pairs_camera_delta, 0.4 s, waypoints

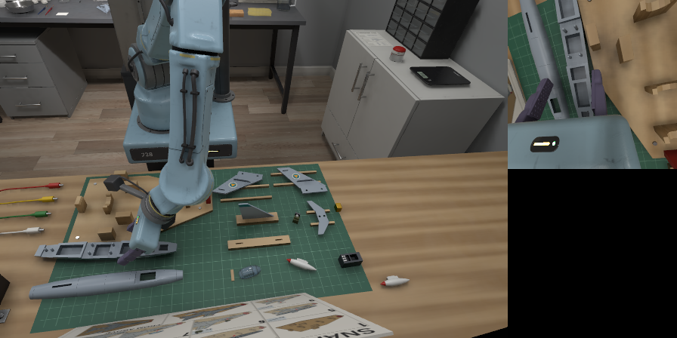R -253 127 613, -70 54 46, -7 -70 71, 64. Base. Camera 583, 6 -71 -70

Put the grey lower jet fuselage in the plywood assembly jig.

position x=-9 y=+23 z=+14 grip=-13 | base forward=+0 left=+0 turn_left=+0.0
